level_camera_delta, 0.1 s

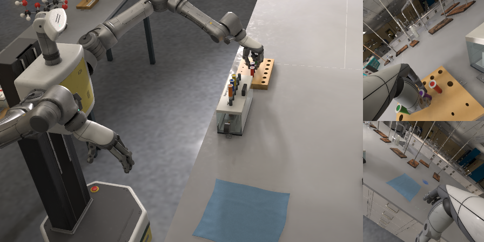R -290 880 973, 0 100 0, 96 0 -29, 104, tips 9 -10 133, 25 112 135, 7 113 135, -11 113 131. L 225 1123 1812, 0 100 0, -96 0 29, 3, tips 16 -35 134, 17 -62 135, 7 -47 80, -11 -43 71. Base. Camera 1184, -6 61 79, 100 9 0

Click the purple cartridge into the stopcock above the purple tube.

R500500500500500500500 L500480499500500500497t504464483i506533482m500500496r500500497 B500500500
